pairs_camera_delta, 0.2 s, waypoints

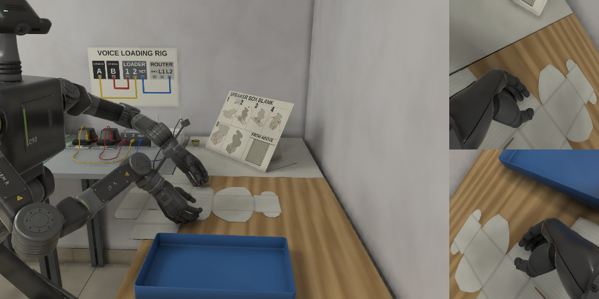R -90 170 1145, 52 27 81, 44 73 -53, 22, tips 15 28 124, 21 66 126, 4 65 125, -12 66 122, -29 67 109. L -82 103 1354, 47 70 -54, -50 -30 -81, 22, tips 15 -28 124, 21 -66 126, 4 -65 125, -12 -66 122, -28 -67 109. Base. Camera 555, 0 -95 -31

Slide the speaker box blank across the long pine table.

R: position x=-3 y=-11 z=-9 rotation rx=-0.1 ry=-0.5 rz=-1.7 thumb thumb_x=+0 thumb_y=+0 thumb_z=+0 index index_x=+0 index_y=+0 index_z=-1 middle middle_x=+0 middle_y=-1 middle_z=+0 ring ring_x=+0 ring_y=+0 ring_z=+0 little little_x=-2 little_y=+0 little_z=+0 | L: position x=+2 y=-11 z=-3 rotation rx=-0.6 ry=+0.3 rz=+0.7 grip=-1 thumb thumb_x=+0 thumb_y=+0 thumb_z=+0 index index_x=+0 index_y=+0 index_z=-1 middle middle_x=+0 middle_y=+0 middle_z=+0 ring ring_x=+0 ring_y=+0 ring_z=+0 little little_x=-4 little_y=+0 little_z=+0 | base forward=+0 left=+0 turn_left=+0.0
